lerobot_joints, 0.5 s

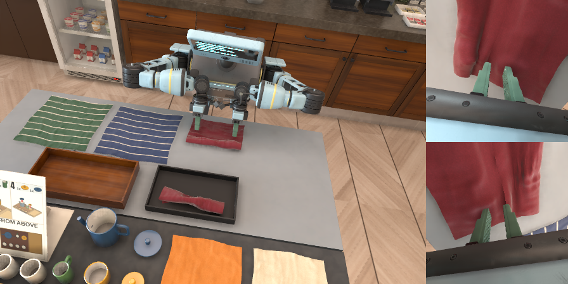R joints 148 31 -89 129 -91 91 7, 459 -90 28, 33 0 -94, 94 0 33, 22. L joints 150 31 -90 126 90 -90 5, 467 92 31, 31 1 -95, -95 0 -31, 22. Torso joints 162. Base. Camera 1470 34 1010, -69 -3 -73, -13 99 9
{"right_j1.pos": 148.3, "right_j2.pos": 31.3, "right_j3.pos": -88.6, "right_j4.pos": 128.6, "right_j5.pos": -91.5, "right_j6.pos": 91.1, "right_j7.pos": 7.2, "right_grip.pos": 20, "left_j1.pos": 149.9, "left_j2.pos": 31.3, "left_j3.pos": -90.1, "left_j4.pos": 126.4, "left_j5.pos": 89.9, "left_j6.pos": -90.3, "left_j7.pos": 5.1, "left_grip.pos": 20, "t1.pos": 161.9, "forward.pos": 0.0, "left.pos": 0.0, "turn_left.pos": 0.0}

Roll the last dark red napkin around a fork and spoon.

{"right_j1.pos": 148.3, "right_j2.pos": 30.8, "right_j3.pos": -86.5, "right_j4.pos": 126.1, "right_j5.pos": -79.9, "right_j6.pos": 92.0, "right_j7.pos": 5.1, "right_grip.pos": 23, "left_j1.pos": 149.0, "left_j2.pos": 31.5, "left_j3.pos": -87.4, "left_j4.pos": 124.8, "left_j5.pos": 100.8, "left_j6.pos": -91.8, "left_j7.pos": 3.6, "left_grip.pos": 23, "t1.pos": 160.2, "forward.pos": -0.1, "left.pos": 0.0, "turn_left.pos": 0.0}
